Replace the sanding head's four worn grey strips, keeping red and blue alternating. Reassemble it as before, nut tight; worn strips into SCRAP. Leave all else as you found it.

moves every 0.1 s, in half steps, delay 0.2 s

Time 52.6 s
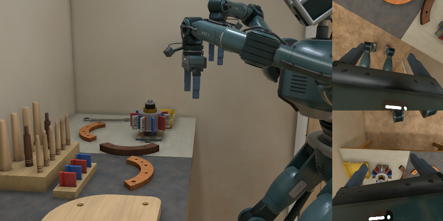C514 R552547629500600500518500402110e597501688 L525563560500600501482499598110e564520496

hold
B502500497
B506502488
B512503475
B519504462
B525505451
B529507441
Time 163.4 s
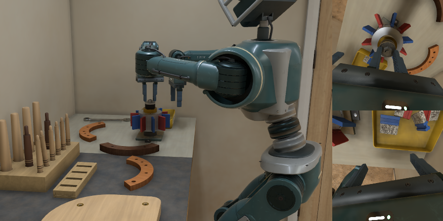C514 R514602684501600500477500597110e588548698 L486589644500600499403500474029e489539570

hold
L500500500500464500500
L500500500500424500500e501492502
L500500500500398500500
L500500500501386502500
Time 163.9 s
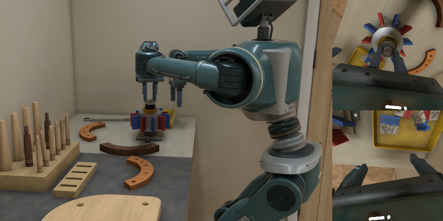C514 R515602684501600500477500597110e588548698 L486589644500600499410500457029e489539570

L500500500501380502500
L500500500500378500500e500496500
L500500500500378500500
L500500500500380500500
L500500500500380500500e500496500
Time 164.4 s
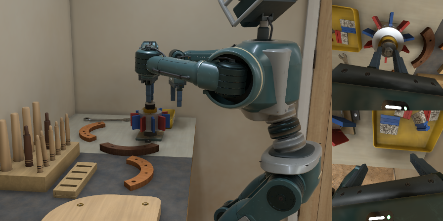C514 R514602684501600500477500597110e588548698 L486589644501600500493500400029e489539569

L499500498498378501500
L500500500499378503500
L500500500501378502500e499494498
L500500500500378500500
L500500500500378500500
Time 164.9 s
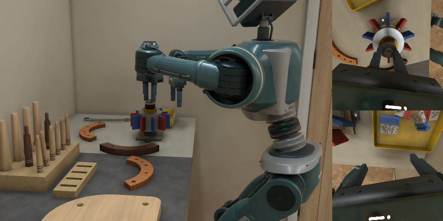C514 R515602684501600500477500597110e588548698 L486589644500600500586500449029e489538569

L501500502501380502500
L500500500501380502500e500492500
L499500498500378500500
L500500500500380500500
L500500500500394500500
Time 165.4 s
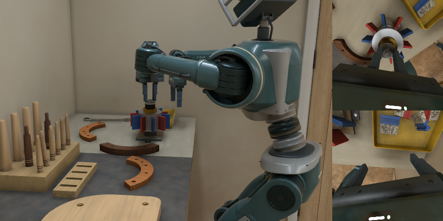C514 R515602684501600500477500597110e588548698 L486589644500600500584500554029e489537569

L500500500501414502471e500494500
L500500500500448500500
hold
hold
L501500502500506500500
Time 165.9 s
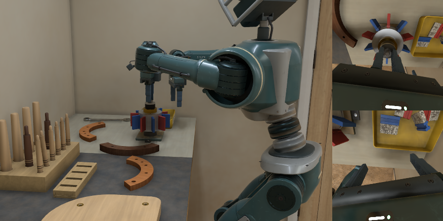C514 R515602684501600500477500597110e588548698 L486589644500600499525501597019e489536569

L501500502500538500500
L501500502502574499500
L501500502502602499500e498500497
L501500502500614500500
L500500500500620500500
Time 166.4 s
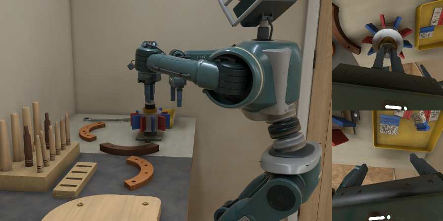C514 R515602684501600500477500597110e588548698 L486589644500600500558500582018e489537569

L500500500499622498500
L499500498499622498500e500498500
L499500498499620498500
L497500499500620500500
L496500498500620500500
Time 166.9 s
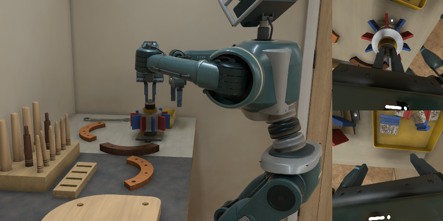C514 R515602684501600500477500597110e588548698 L486589644500600500599500486018e489537569

L494500499500622500500e499500498
L494500499500618500500
L493500500500600500500
L493500500500576500500
L492500502500542500500
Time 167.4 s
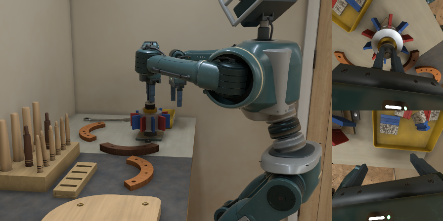C514 R515602684501600500477500597110e588548698 L487589644501600500534500406018e489538569

L492500502501514502500
hold
hold
L492500502501512502500
L492500502501526502500
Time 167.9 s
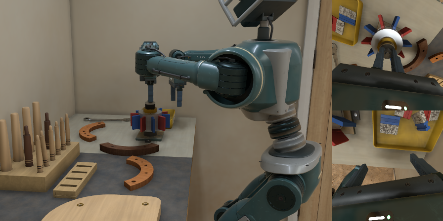C514 R515602684501600500477500597110e588548698 L487589644501600499507499400018e489539569

L492500502501534502500
L492500502501538502500e501490502
L493500504501542502500
L491500505501542502500
L491500505501542502500
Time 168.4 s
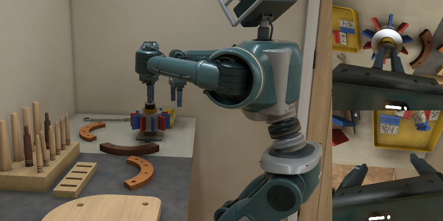C514 R515602684501600500477500597110e588548698 L487589644501600499480499402018e489539569

L491500505503542501500
L491500505503542501500
L491500505503542501500
L493500507504542502500
L493500507504540502500
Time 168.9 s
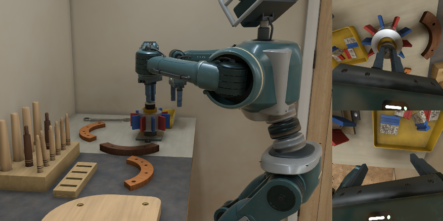C514 R515602684501600500477500597110e588548698 L487589643502600498444499417018e489539570

L494500506504530502500
L494500506503520501500
L498502501500500500500
hold
hold
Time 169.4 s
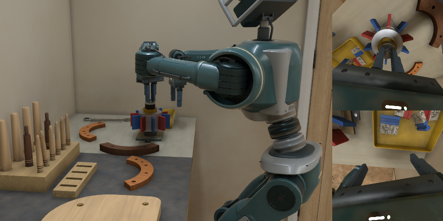C514 R515602684501600500477500597110e588548698 L487589643501600498424500435019e489540569

hold
hold
R495500510500510500460 L500502500500498500512
R484500524500526500460 L500498500
R467500553500554500460 L498478501501498502500
R451502577500580500460 L499456503
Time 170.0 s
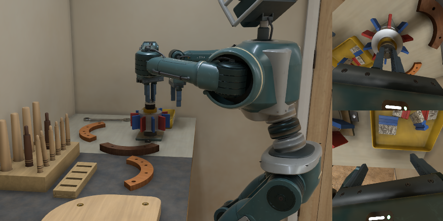C514 R514602685501600500482500598105e588548698 L487589643501600498426500433023e489540569

R450516583500586500460 L501450502503500501500
R457532571501574502460 L500460500
R472538546501548502460 L499476498
R486532520501522502467
R497518507
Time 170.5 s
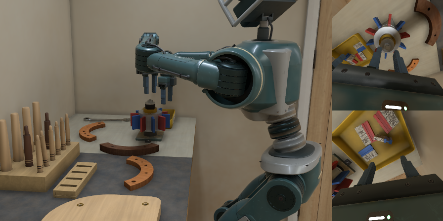C514 R503606703501600500545500590060e578549695 L486580644501600500426500432030e489535569

R499506503
R500502500500500500500
hold
hold
B502497506
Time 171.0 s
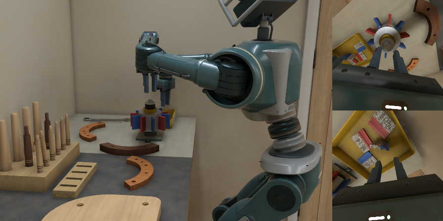C514 R502610705500600500549500587032e576551694 L486579643501600500426500432030e489535569

B505491516
B508485528
L499502503 B511479538
B515474547
B518470555
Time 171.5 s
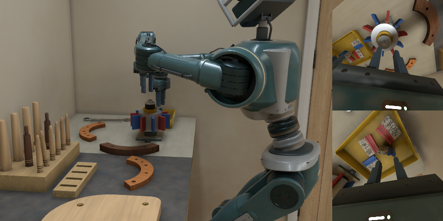C514 R494610704500600500544500590032e571551697 L482579642501600500430500428030e489535569

B519468561
B520466564
B521465565
B521466564
B520468561
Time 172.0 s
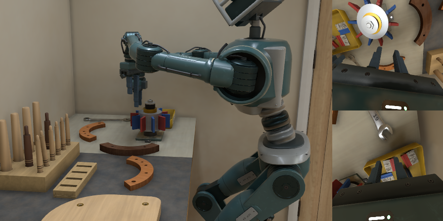C514 R466610700500600500524500597032e543551708 L467579637501600500447500415030e490535566

B517471555
B515474548
B512479540
B509484529
B505490518
